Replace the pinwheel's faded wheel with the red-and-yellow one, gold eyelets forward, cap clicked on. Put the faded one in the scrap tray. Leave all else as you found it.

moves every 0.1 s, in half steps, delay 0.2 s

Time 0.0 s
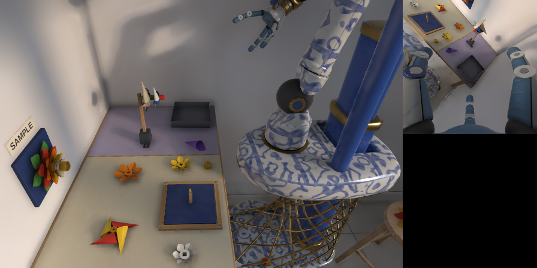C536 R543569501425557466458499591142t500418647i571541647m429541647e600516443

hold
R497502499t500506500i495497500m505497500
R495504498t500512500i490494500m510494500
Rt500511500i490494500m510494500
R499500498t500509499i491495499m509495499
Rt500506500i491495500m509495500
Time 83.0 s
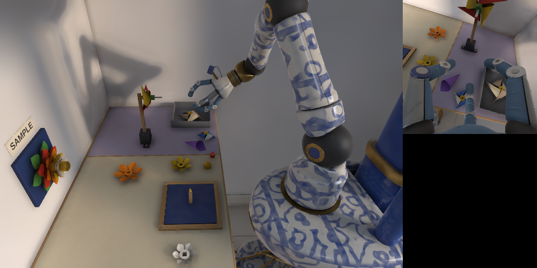C536 R494620469419558489505525597062t500461647i534519647m466519647e547528418

R520524508512490464500
R519526506510490464500
R517528506510488464500
R515530507510488464500e464512488
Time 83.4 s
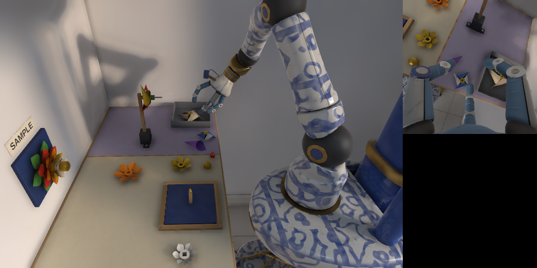C536 R499626471438578490503515599062t500461647i534519647m466519647e544526414

R513532506511488466500
R510536505510486464500
R510540505510486464500
R508542504511488466500
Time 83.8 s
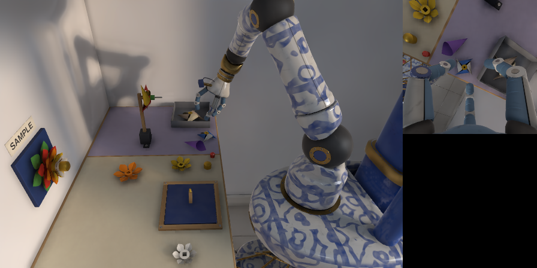C536 R503633472462592492496507600062t500461647i534519647m466519647e537528411

R506542504509488467500
R503542503508488469500
R501536504507488474500
R500526500506492481500
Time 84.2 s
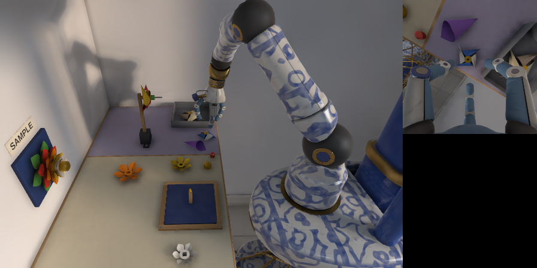C536 R506642473487599496488502599062t500461647i534519647m466519647e527534410

R500516500504496488500
R500508500
R500502500
hold
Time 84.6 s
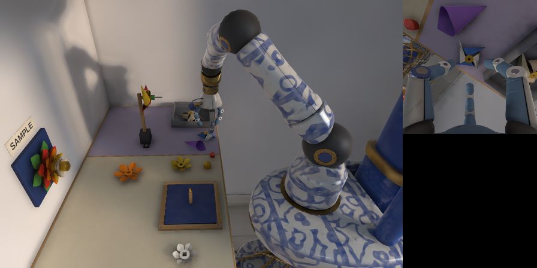C536 R506648473499600500483500598062t500461647i534519647m466519647e520539408

hold
R500506500
R502514499500502500500
R501524497
R501532497500502500500
R499532498
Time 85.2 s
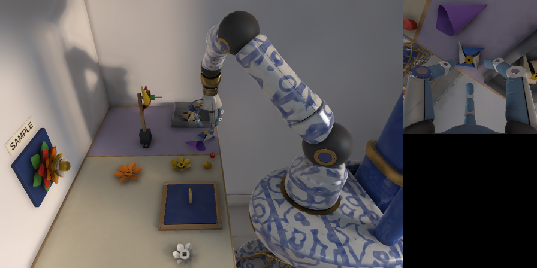C536 R506649473499600500483500599062t500461647i534519647m466519647e519540408

R499528498500502500500
R500518500
R500508500
R500502500
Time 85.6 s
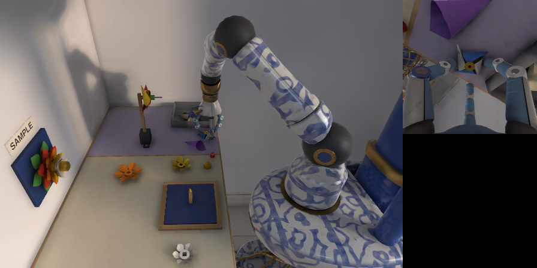C536 R506656473500600500484500599062t500461647i534519647m466519647e518543411

Ri500501500
Rt500503500i497499500m503498500
Rt500508500i492496500m508496500
Rt500509500
Rt500503499i495497499m505497499
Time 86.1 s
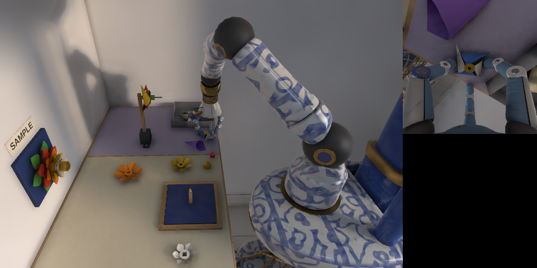C536 R506657473500600500485500599061t500462647i534519647m467519647e517544411

Rt500501499i496497499m503498499
Rt500504499i494496499m504498499
hold
Ri495496499
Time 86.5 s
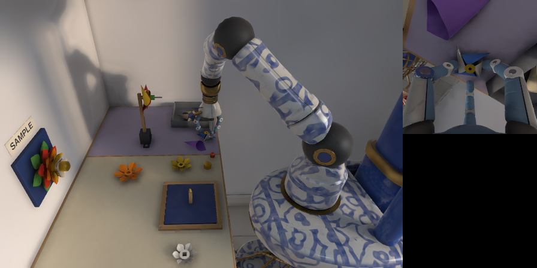C536 R506657473499600500485500599049t500467646i529517647m474515646e517544411

hold
hold
R500496500
R500488500
R499474498501502502500
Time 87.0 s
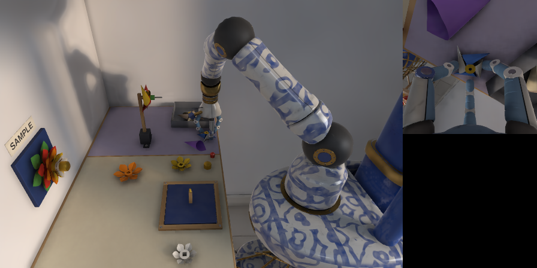C536 R506657473499600500485500599045t500468646i529517647m477514646e518544411

R499460498498502507500
R499452496496504512500
R497452497494508519500
R494456496493512526500
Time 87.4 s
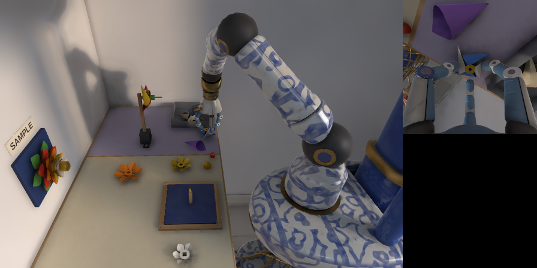C536 R506652473497600500486500599044t500468646i527517647m477514646e520540410

R494464496490512531500i497495499e542474510
R492468496491512533500
R490470497491514533500
R490472495490514536500
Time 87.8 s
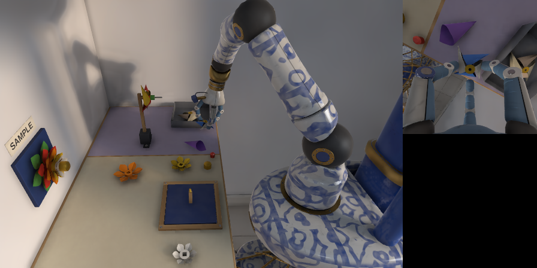C536 R504642472478597495493504600044t500468646i527517647m477514646e529533410

R488476496490512536500
R485476495489510534500
R483478494491510533500
R482480492490512536500
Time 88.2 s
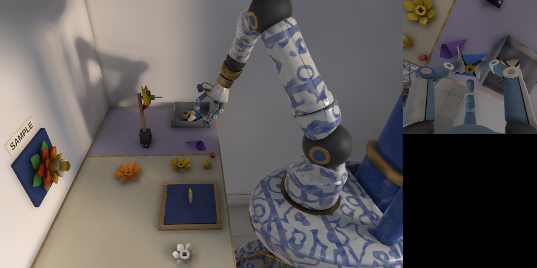C536 R501636471454588492501510600044t500468646i528516647m477514646e538529413

R483480494490512536500
R479482495490510536500
R476484492489508534500
R476486492489508534500
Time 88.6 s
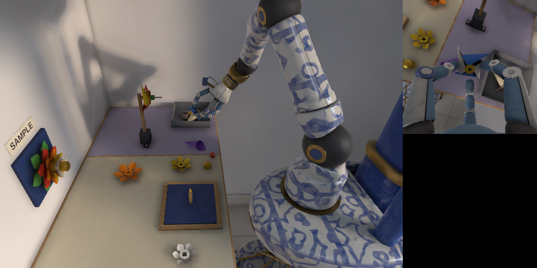C536 R497631469432573491506518598044t500468646i527516647m477514646e544529417

R474488493487510535500
R471490491487510535500
R469490490487508535500
R469492490487508535500
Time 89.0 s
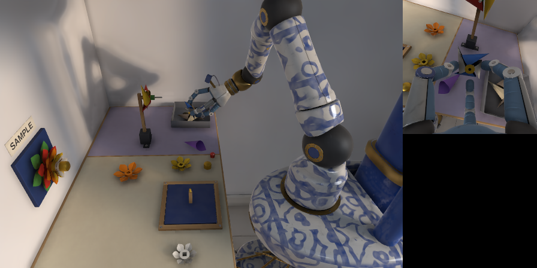C536 R491627468415552491507529596044t500468646i527516647m477514646e546531423

R467494491487508535500
R464496490487508535500
R462496490486508533500
R466498489488508530500
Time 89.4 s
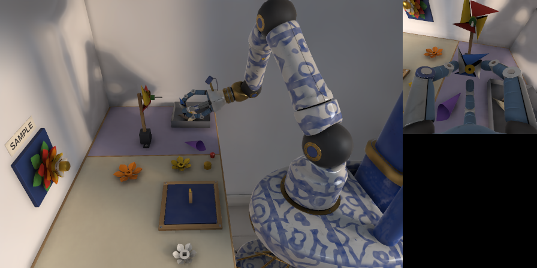C536 R483624466404528492504539592044t500468646i527516647m477514646e545537429

R471498491490508525500
R479500495492506518500
R486500497493502511500
R494500496498500505500
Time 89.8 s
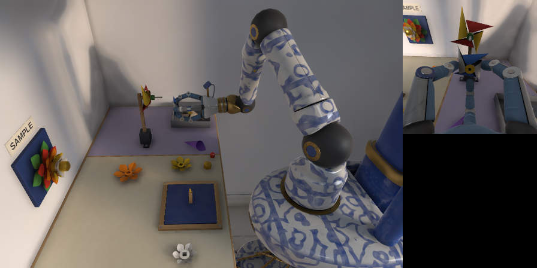C536 R476623464400505497500548588044t500468646i527516647m477514646e543545436

R499500498
hold
hold
R498490501
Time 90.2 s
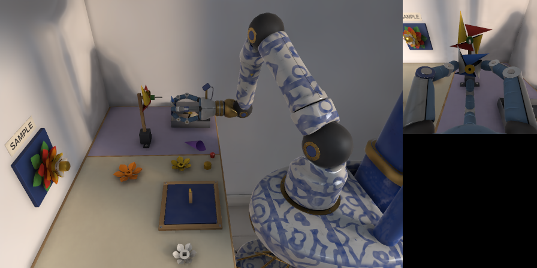C536 R474623463400500498498550586044t500468646i527516647m477514646e542547437

R496478499501500502500
R491468499
R483462500501498502500
R475470501
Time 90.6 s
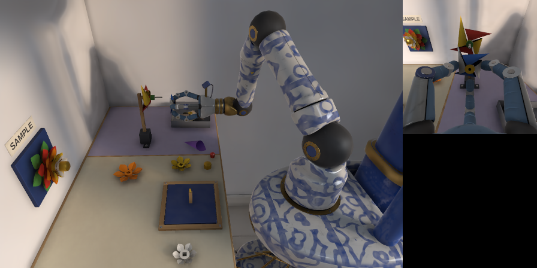C536 R473620463400500498498550587044t500469646i527516647m477514646e542545436

R472482500
R477492500
R485498499
R491500499
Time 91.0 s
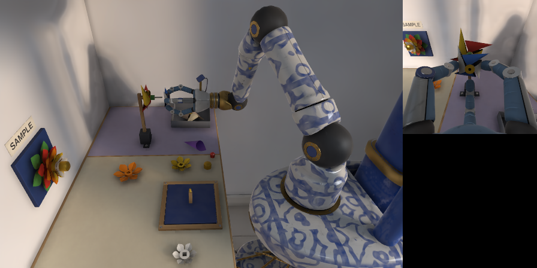C536 R468614463400499496496550587044t500469646i527516647m477514646e542542433

R494500500
hold
hold
R500500500
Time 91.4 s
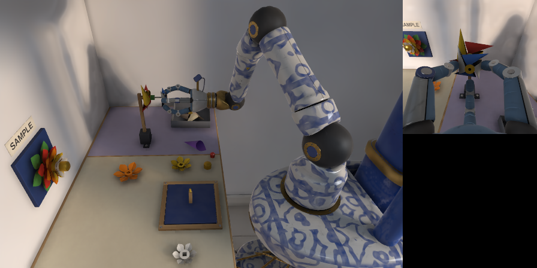C536 R466614463400499497496550587044t500468646i527516647m477514646e541542432

hold
hold
R496500499
R491500499
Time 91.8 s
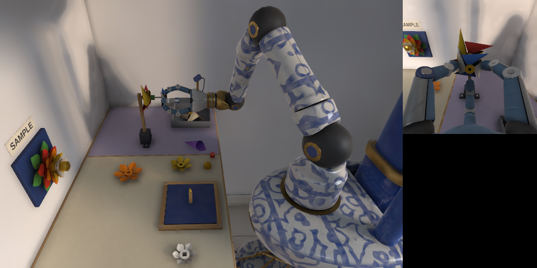C536 R466614463400499497496550587044t500468646i527516647m477514646e541542432

R481500501
R474500499
R474500499
R481500501t500503499i498497499
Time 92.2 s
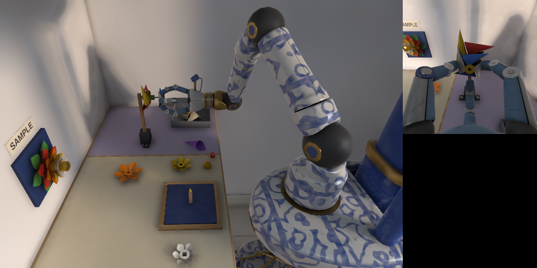C536 R463614463400499497496550587044t500468647i527516647m477514646e540542432

R492500501t500501500i499499500
R498500501500500500500t500499500i501500500
Rt500499500i501501500m499501500
Rt500498500i502501500m498501500
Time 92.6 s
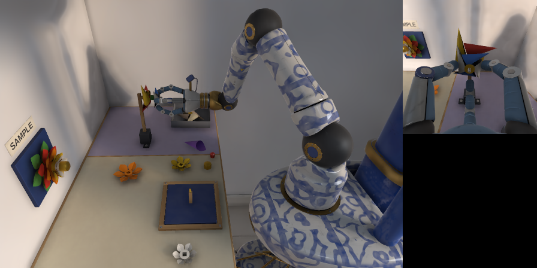C536 R459615463400499497496550587045t500467647i528516647m477514646e539543432

R500498500t500498500i502501500m497502500
Rt500495500i505502500m493504501
Ri504502500m492504501
Rt500498500
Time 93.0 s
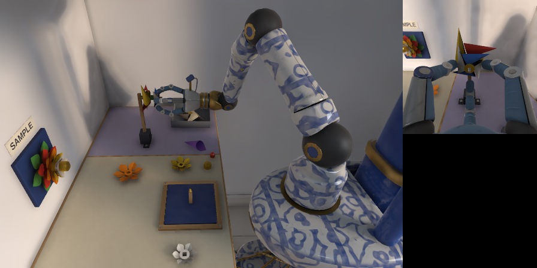C536 R459614463400499496496550587050t500465647i530517647m475515646e539543432

Rm496502500
hold
hold
hold
